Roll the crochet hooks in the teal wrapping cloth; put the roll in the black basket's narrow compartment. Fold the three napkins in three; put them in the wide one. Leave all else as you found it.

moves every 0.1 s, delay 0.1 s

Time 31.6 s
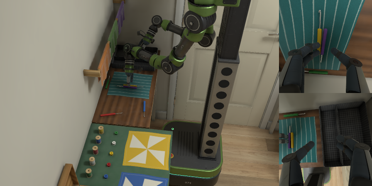C543 R502837727450587507514500599058t500461645i512537647m488537647e610796705 L484863669498600501489501401028t500523645i512478646m488478647e549792628

L487498455501495504500
L487499454501495504500
L486500453501494505500
L486500453501494505500
L486500453501494505500
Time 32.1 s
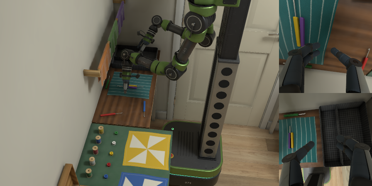C543 R501837727450587507514500599058t500461645i512537647m488537647e610796705 L478862650492600502496502400028t500523645i512478646m488478647e554795618

L486500453501494505500
L486500453500494505500
L486500453500495505500
L487500453500495504500
L486500454501495504500
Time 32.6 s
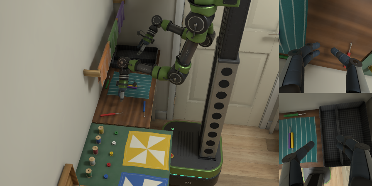C543 R501837727450587507514500599058t500461645i512537647m488537647e610796705 L471863631486599503504504400028t500523645i512478646m488478647e557797612

L486501454501494504500
L485503456501494504500
L483505460500494503500
L481510469500494501500
L480514479500495499500
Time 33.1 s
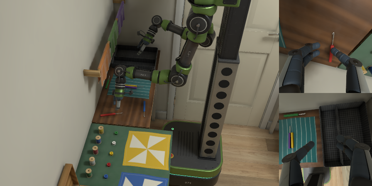C543 R502837727450587507514500599058t500461645i512537647m488537647e610796705 L464864614482598503512505401028t500523645i512478646m488478647e555797609

L482514488500496498500
L486512493500497497500
hold
hold
hold
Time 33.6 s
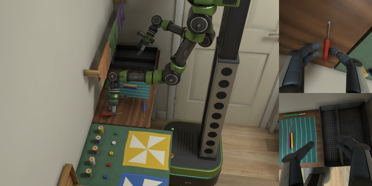C543 R501837727451587507514500599058t500461645i512537647m488537647e610796705 L458869611485599503516505401028t500523645i512478646m488478647e547794610

L501500500
hold
hold
L500503499
L499507499499501499500
L499510498
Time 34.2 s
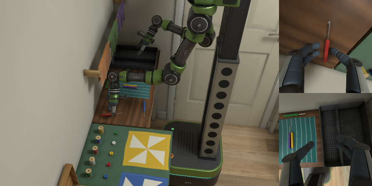C543 R501837727451587507514500599058t500461645i512537647m488537647e610796705 L458870611485599502516505401028t500523645i512478646m488478647e546794610

L500510498499502499500
hold
L501503499
L501501500500500500500
Lt500501500
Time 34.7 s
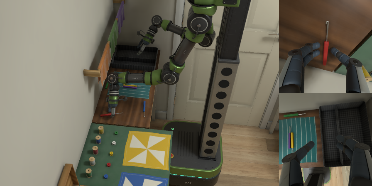C543 R502837727450587507514500599058t500461645i512537647m488537647e610796705 L458873610486599502514504401028t500522645i512478646m488478647e545794610

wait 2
Lt500496500i500504500m500506499
L501500499
Li500504500m500505500
Lt500496500i500504500m500504500
L501500500t500496500i500504500m500504500
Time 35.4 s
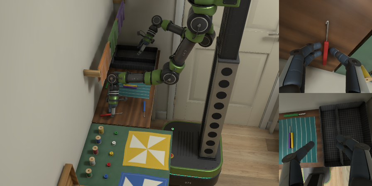C543 R501837727450587507514500599058t500461645i512537647m488537647e610796705 L458873610486599502515504401020t500519645i512481646m488483646e545794610

Lt500496500i500504500m500505500
Lt500496500i500504500m500504500
Lt500496500i500504500m500505500
Lt500501500i500504500m500499500
Li500505500m500499500
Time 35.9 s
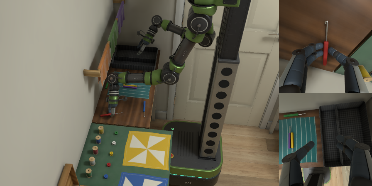C543 R502837727450587507514500599058t500461645i512537647m488537647e610796705 L458873610486599502515504401011t500515645i512486646m488488647e545794610

Lt500497499i500501499m500503499
Lt500492497i500503498m500507498
Lt500488496i500506498m500509497
Lt500489496i500507498m500509497
hold
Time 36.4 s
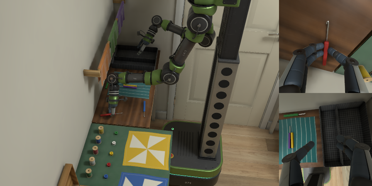C543 R501837727451587507514500599058t500461645i512537647m488537647e610796705 L458873610486599502515504401008t500513645i512487646m488488647e545794610

hold
L504496500
L507491501m500510496
L512484503
L516480507500501500500
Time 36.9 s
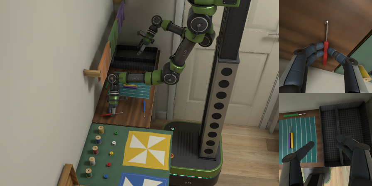C543 R501837727451587507514500599058t500461645i512537647m488537647e610796705 L459871610486599502515504401008t500513645i512487646m488488647e548795610

L519481515500502500500
L520485524499503500500
L521491532499505500500
L521495537499506500500
L521497540499506500500
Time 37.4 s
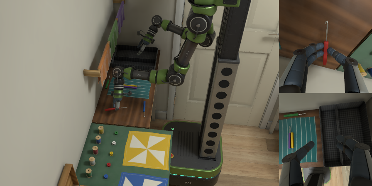C543 R502837727450587507514500599058t500461645i512537647m488537647e610796705 L467865619486599501511503401008t500513645i512487646m488488647e555796611

L520497541500506500500
L521498541500506500500
L521498541500506500500
L521498541500506500500
L520498542500506500500
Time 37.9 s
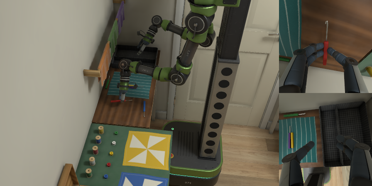C543 R501837727451587507514500599058t500461645i512537647m488537647e610796705 L475864635486599501502502400008t500513645i512487646m488488647e559797613

L520498542499506500500
L521498542499506499500
L521498541500507499500t500492497i500508497
L521498541500507500500
L520500540500506500500
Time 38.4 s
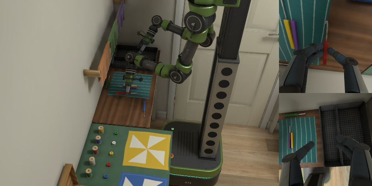C543 R501837727451587507514500599058t500461645i512537647m488537647e610796705 L483864653486599501493500400008t500513645i512487646m488488647e559797617

L519502539500505500500
L515507535500504500500
L511511530500503500500
L507513522
L504511515
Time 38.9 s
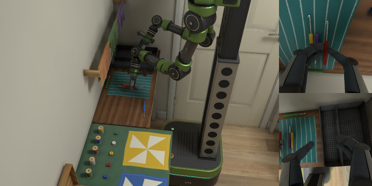C543 R502837727451587507514500599058t500461645i512537647m488537647e610796705 L490866667486599501487499401008t500513645i512487646m488488647e558795623

L503507508
hold
hold
hold
hold
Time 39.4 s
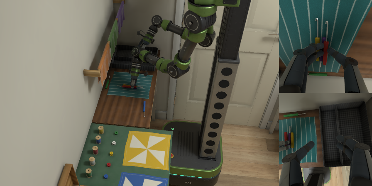C543 R502837727450587507514500599058t500461645i512537647m488537647e610796705 L490869670486599502487500401008t500513645i512487646m488488647e557795624

L501500497500502500500
L501500496500503500500
L502500496
hold
hold
hold
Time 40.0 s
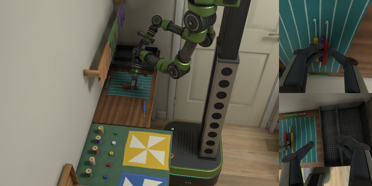C543 R502837727450587507514500599058t500461645i512537647m488537647e610796705 L491869669486599502484500401008t500513645i512487646m488488647e558795623

Lt500494498i500506497m500508497
Lt500498499i500502499m500503499
Lt500501500i500499500m500499500
Lt500502500i500498500m500498500
Lt500503500i500496500m500496500
Lt500504500i500495500m500496500
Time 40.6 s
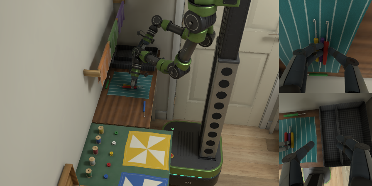C543 R501837727450587507514500599058t500461645i512537647m488537647e610796705 L491869669486599502484500401012t500515645i512486646m488487647e558795623

Lt500506500i500493500m500492500
Lt500506500
hold
hold
hold
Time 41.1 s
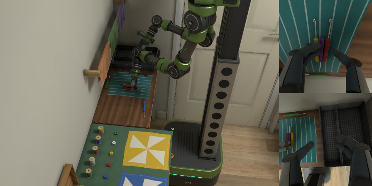C543 R501837727450587507514500599058t500461645i512537647m488537647e610796705 L491869669486599502484500401027t500523645i512478646m488478647e558795623

hold
R501497499 L500497499
R501490499e500491500 L500491499e500491500
R501481499e500482500 L501482499e500482500
R501473499e499475500 L501473500e500475500
R501470499e499473500 L501469500e500473500
R501470500e499473500 L501470500e500473500
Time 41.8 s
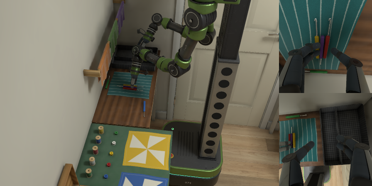C543 R501830727450587507514500599058t500461645i512537647m488537647e610789705 L491863669486599502484500401027t500523645i512478646m488478647e558789623

R501475500e499473500 L501475499e499473500
R501484500e500480500 Le499480501
hold
hold
hold
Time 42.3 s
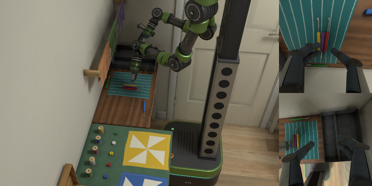C543 R502823727451587507514500599058t500461645i512537647m488537647e610782705 L491856669486599502484500401027t500523645i512478646m488478647e558782623

hold
L502499497501498500500
R501499499 L503500495502495500500
L504501490502491501500
L505502487503487502500
L506503483504483502500
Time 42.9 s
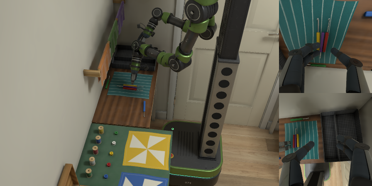C543 R502823727450587507514500599058t500461645i512537647m488537647e610782705 L491856668486599503490501400027t500523645i512478646m488478647e559782621

L507503482505481502500
L508504480505480502500
L509504480505479503500
L509504480505479503500
L508504479505479503500
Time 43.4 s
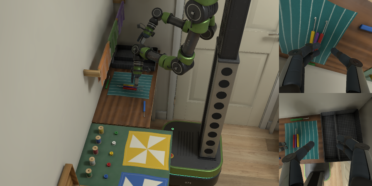C543 R502823727450587507514500599058t500461645i512537647m488537647e610782705 L494857660481598505517508402027t500523645i512478646m488478647e563784616

L508504479505479502500
L508504479505479502500
L509504480505479502500
L508504480505478502500
L508505480505478502500
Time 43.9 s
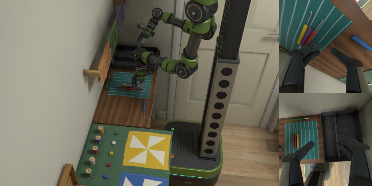C543 R502823727450587507514500599058t500461645i512537647m488537647e610782705 L497859652476597506545516412027t500523645i512478646m488478647e568784610

L508505480505479503500
L508504481505479502500
L509504481505479501500
L508503482505479499500
L508503482504479498500
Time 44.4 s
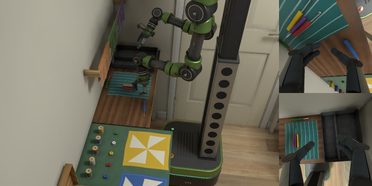C543 R502823727450587507514500599058t500461645i512537647m488537647e610782705 L500861644472596505569523431027t500523645i512478646m488478647e573785606

L507502483504479497500
L508503483504479496500
L508503483505479496500
L508503483505479496500
L508502483505479496500
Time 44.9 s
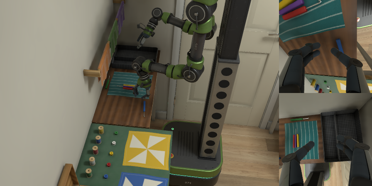C543 R501823727451587507514500599058t500461645i512537647m488537647e610782705 L502863637476597503587523456027t500523645i512478646m488478647e575785604

L508503483504479495500
L509505484504480494500
L510507485503481493500
L511509487502483491500
L511511489501486491500
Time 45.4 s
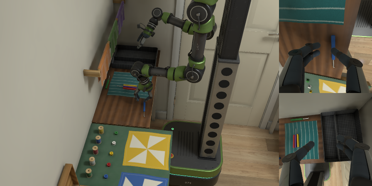C543 R502823727450587507514500599058t500461645i512537647m488537647e610782705 L506865631483599502597517484027t500523645i512478646m488478647e576785604

L509510492500490492500
L507508494500493493500
hold
hold
L502500500
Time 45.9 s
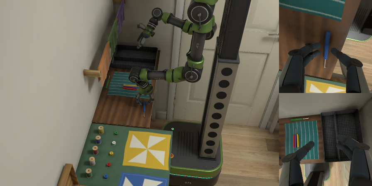C543 R501823727451587507514500599058t500461645i512537647m488537647e610782705 L509868628493600501600507496027t500523645i512478646m488478647e574785605

hold
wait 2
L501504500500500499500
L501509499500500498500
L501512499499500497500
L501512499
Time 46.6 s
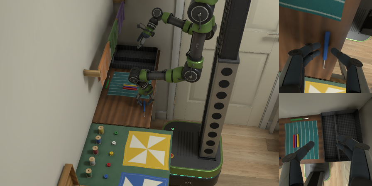C543 R502823727450587507514500599058t500461645i512537647m488537647e610782705 L509870628495600501600506496027t500523645i512478646m488478647e572785605

L501508500
hold
hold
hold
hold
hold
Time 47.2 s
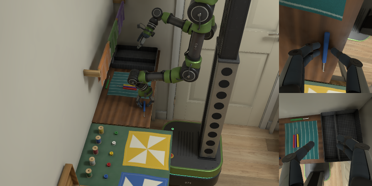C543 R502823727450587507514500599058t500461645i512537647m488537647e610782705 L509873628496600500600504496027t500523645i512478646m488478647e571785606

Lt500496501i500504501m500506500
hold
Lt500496500i500505500m500506500
Lt500494500i500506500m500506500
Lt500494500i500506500m500506500
Lt500495500i500506500m500506500
